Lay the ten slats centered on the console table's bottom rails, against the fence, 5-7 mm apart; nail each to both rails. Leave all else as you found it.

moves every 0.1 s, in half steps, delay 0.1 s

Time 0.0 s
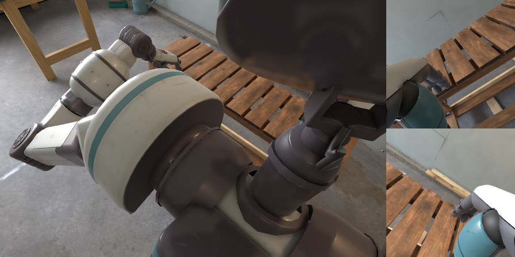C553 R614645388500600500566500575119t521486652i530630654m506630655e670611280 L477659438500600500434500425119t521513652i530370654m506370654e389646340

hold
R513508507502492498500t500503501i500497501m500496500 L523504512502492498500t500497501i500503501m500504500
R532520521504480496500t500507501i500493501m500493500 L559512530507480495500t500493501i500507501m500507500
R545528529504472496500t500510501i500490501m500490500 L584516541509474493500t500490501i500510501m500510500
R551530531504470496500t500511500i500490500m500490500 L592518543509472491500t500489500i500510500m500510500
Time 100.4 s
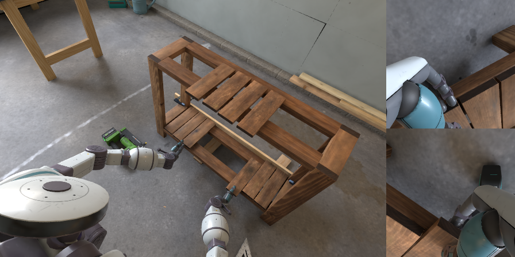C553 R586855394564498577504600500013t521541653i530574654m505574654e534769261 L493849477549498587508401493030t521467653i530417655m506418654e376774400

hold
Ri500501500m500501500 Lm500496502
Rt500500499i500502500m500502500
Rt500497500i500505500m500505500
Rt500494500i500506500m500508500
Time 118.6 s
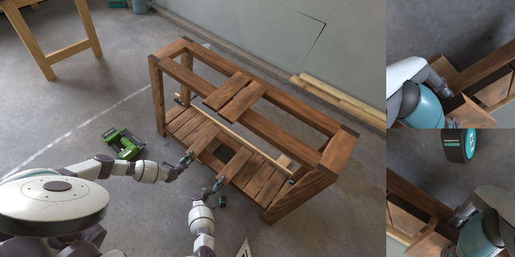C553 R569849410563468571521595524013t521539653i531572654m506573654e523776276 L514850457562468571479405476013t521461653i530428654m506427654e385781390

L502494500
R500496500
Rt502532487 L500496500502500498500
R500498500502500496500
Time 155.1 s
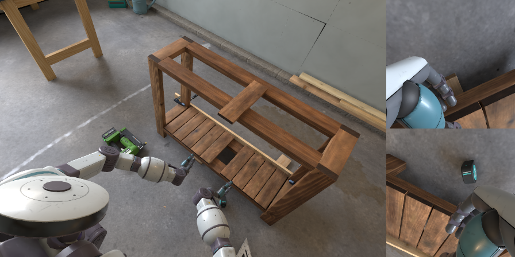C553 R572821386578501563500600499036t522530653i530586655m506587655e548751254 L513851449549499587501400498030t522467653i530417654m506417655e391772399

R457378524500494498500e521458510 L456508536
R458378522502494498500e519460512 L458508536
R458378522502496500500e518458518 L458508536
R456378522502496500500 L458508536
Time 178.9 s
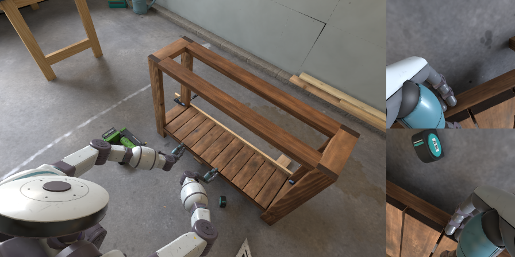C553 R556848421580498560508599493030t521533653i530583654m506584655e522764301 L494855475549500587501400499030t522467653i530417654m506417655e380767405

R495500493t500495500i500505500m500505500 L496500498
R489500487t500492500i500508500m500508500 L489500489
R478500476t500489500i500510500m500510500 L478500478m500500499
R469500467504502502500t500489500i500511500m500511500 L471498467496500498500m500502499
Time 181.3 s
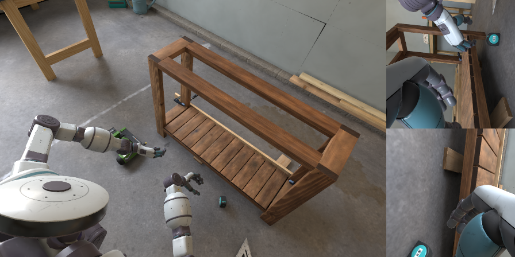C553 R525844389569566469522522595061t521517653i530599654m506599655e504792270 L456829449564554554424538553030t522467653i530417654m506416655e320733417

R478504476535546516500e452530473 L461472488462484458500
R479504474535546516500e450530475 L459472488462482456500
R479504474535546514500e448528475 L457474488464480456500
R477504474535546512500e444526474 L457474486466480454500
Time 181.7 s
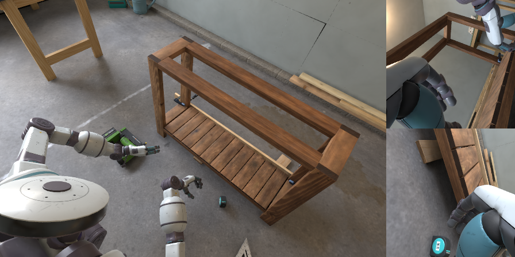C553 R520846383548582468553502585061t521517653i530599654m506599655e494798264 L448823446574548548436572527030t522467653i530417654m506416655e313735413

R477506474533548509500e440526476 L457472484467480452500
R479506472533548509500e440524478 L457472484469480453500
R479506472533548509500 L457474484471480451500
R477506472533548507500 L458474482473480449500
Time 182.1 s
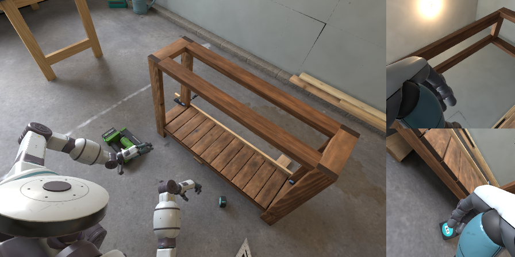C553 R514847379531592476577490563061t521517653i530599654m506599655e481804259 L440817443580536548458591502030t522467653i530417654m506416655e309739408

R475506473532548505500 L458474482475478449500
R475506471532550503500e431516485 L458472482477478447500
R475506473532550503500e431514487 L458472480479478448500
R477508474530546501500e433510489 L460474480481478450500
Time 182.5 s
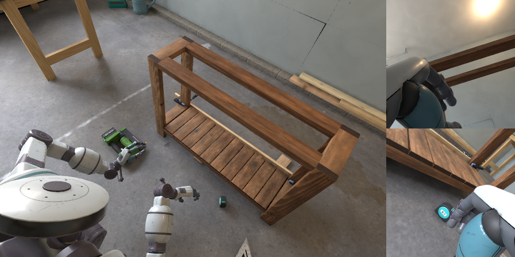C553 R508849372519598493596483522061t521517653i530599654m506599655e466808254 L430809439582512556500598478030t522467653i530417654m506416655e308747403

R483506484518528500500e458506494 L473484487489484467500
hold
R500500500
R500500500498500500500
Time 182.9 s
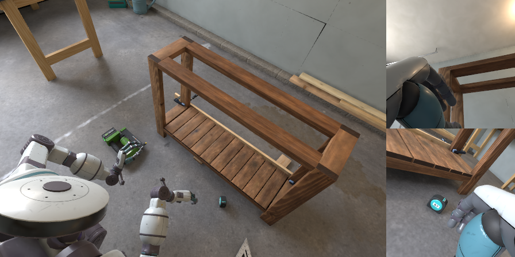C553 R506850370517598502598482504061t521517653i530599654m506599655e457809252 L425805437578501562521594473030t522467653i530417654m506416655e309753400

hold
B502501506
B506503516
B512505528
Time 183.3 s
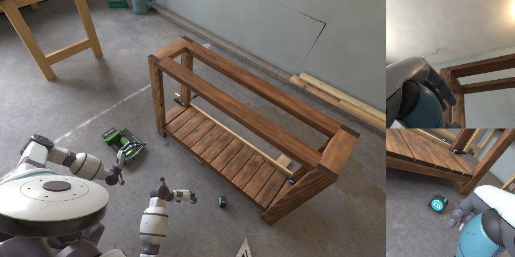C553 R504850372517598501598483505061t521517653i530599654m506599655e457809253 L423805438577501563521594473030t522467653i530417654m506416655e309753399

B516507539
B520509548
B523511557
B526513565
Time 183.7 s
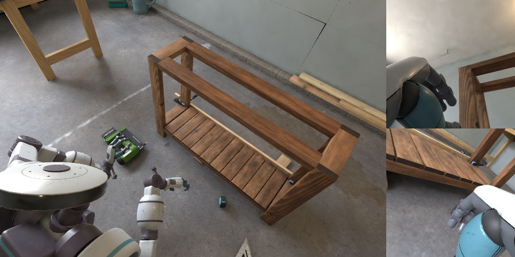C553 R490850394517598503597482517061t521517653i530599654m506599655e458809268 L401805450569501573524594476030t522467653i530417654m506416655e294753398

B528515571
B530515575
B531516577
B531516578
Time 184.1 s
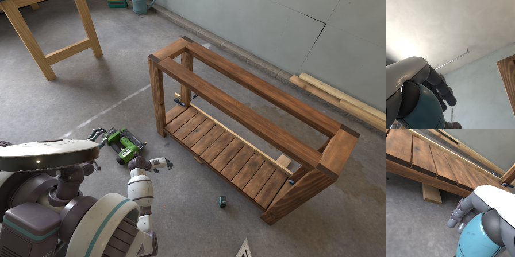C553 R463850425516598506592482535061t521517653i530599654m506599655e455809298 L365805462554501584528594481030t522467653i530417654m506416655e268753390

B530516578
B529515576
B528514571
B526513565
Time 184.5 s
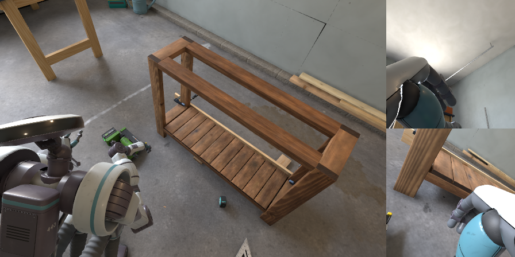C553 R417850457514598510580482558061t521517653i530599654m506599655e444809329 L313805468531501595532594489030t522467653i530417654m506416655e240753375

B523511558
B520510549
B516508539
B511505529
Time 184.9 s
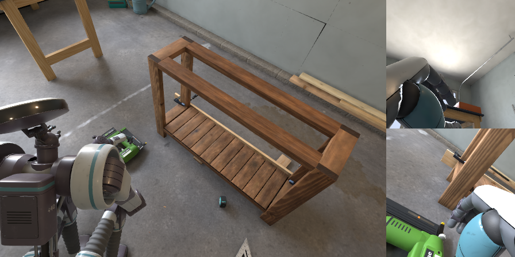C553 R384850471513598512569482570061t521517653i530599654m506599655e431809351 L280805465514501599534594494030t522467653i530417654m506416655e222753360

B507503518
hold
hold
hold
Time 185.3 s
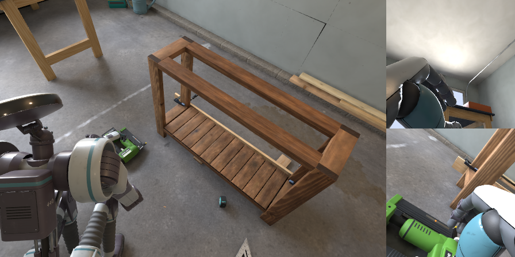C553 R375850474512598513566482573061t521517653i530599654m506599655e425809358 L271806463510501599534594496030t522467653i530417654m506416655e217753354

hold
hold
R472526521
R441554544500498500500e453492550
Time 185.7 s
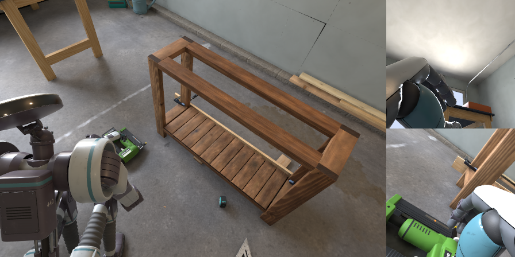C553 R376850474512598513566482573061t521517653i530599654m506599655e426809357 L271805463510501600534594496030t522467653i530417654m506416655e217753354

R426564553e460486578
R432564551e462484579
R443570545e454484558
R457578532500498502500e467484551
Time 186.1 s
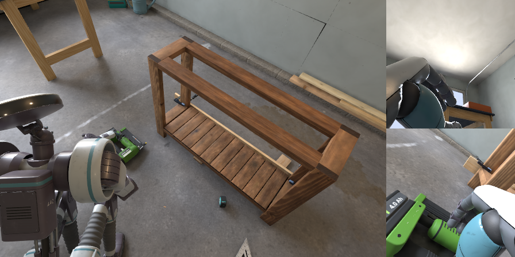C553 R360864485512598513566482573061t521517653i530599654m506599655e416807371 L271805463510501600534594496030t522467653i530417654m506416655e217753354

R476580518e489486545
R493576507e495490528
R500564500e493494513
R500548500e498494516
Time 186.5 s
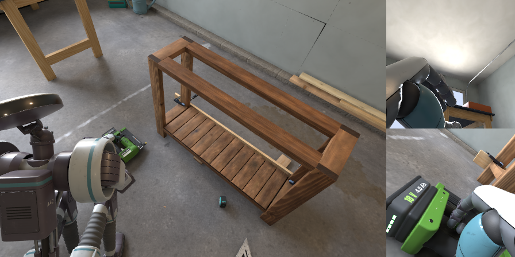C553 R356881489512598513565483574061t521517653i530599654m506599655e411804380 L271805463510501600534594496030t522467653i530417654m506416655e217753354

R502528500e505496513
Rm500504500
Rm500505500
Rm500506500
Rm500507501
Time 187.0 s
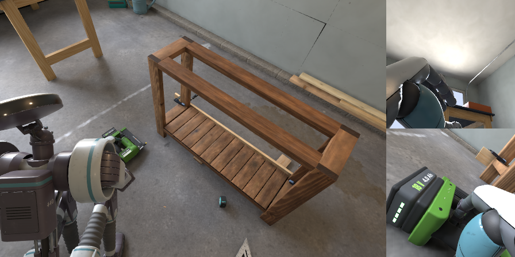C553 R356886488512598513565482574060t521517653i530599654m506595654e410803382 L271805463510501600534594496030t522467653i530417654m506416655e217753354

Rm499507501
R504500502m499507501
Rm499507501
hold
